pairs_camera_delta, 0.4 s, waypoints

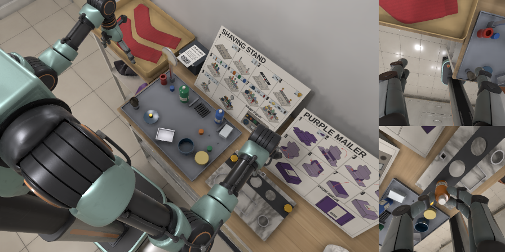R 205 138 915, 1 42 91, -2 91 -42, 20, tips 0 -20 144, 12 17 146, -12 17 146. L -288 -307 1068, 0 42 91, 79 55 -25, 126, tips 0 75 145, 12 -74 147, -12 -74 147. Base. Camera 1032, 0 -41 -91

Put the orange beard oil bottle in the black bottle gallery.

R: position x=+0 y=+3 z=+5 grip=-15 thumb thumb_x=+0 thumb_y=+24 thumb_z=-12 index index_x=+0 index_y=-18 index_z=-8 middle middle_x=+0 middle_y=-20 middle_z=-8 | L: position x=+0 y=+0 z=+0 rotation rx=+0.0 ry=+0.1 rz=+0.0 | base forward=+0 left=+0 turn_left=+0.0
